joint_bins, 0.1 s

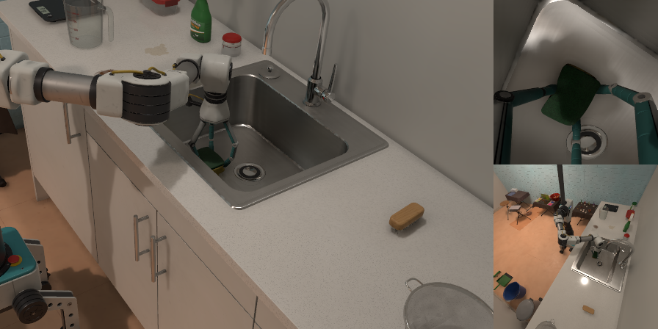R joints 106 54 -112 102 91 -74 46, 619 -316 762, 0 0 -100, 100 2 0, 65, tips 0 -39 200, 33 21 200, -33 21 200. Torso joints 247. Base. Camera -216 -1502 1852, 50 62 -60, 81 -58 8

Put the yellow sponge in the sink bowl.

128 128 128 128 128 128 128 123 128 121 128 134 131 128 122 132 128 128 128 128 128
